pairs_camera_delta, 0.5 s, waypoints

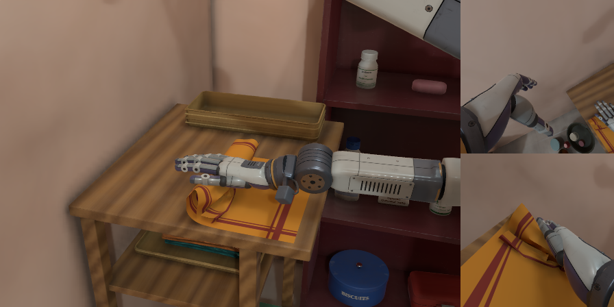R -35 100 987, -53 68 50, -77 -63 3, 30, tips 57 104 74, 27 144 97, 4 153 102, -18 145 97, -40 123 85. L -142 -303 642, 1 88 47, 95 13 -27, 96, tips 15 12 123, 21 -106 124, 4 -106 125, -13 -107 122, -28 -104 102. Camera 538, -1 -88 -47

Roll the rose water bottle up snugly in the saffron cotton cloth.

R: position x=+84 y=+14 z=-25 rotation rx=-0.2 ry=-1.7 rz=-1.1 grip=+1 thumb thumb_x=+0 thumb_y=+0 thumb_z=+0 index index_x=+0 index_y=-1 index_z=+1 middle middle_x=+0 middle_y=+0 middle_z=+0 ring ring_x=+0 ring_y=+0 ring_z=+0 little little_x=+0 little_y=+0 little_z=+0 | L: position x=+0 y=+0 z=+0
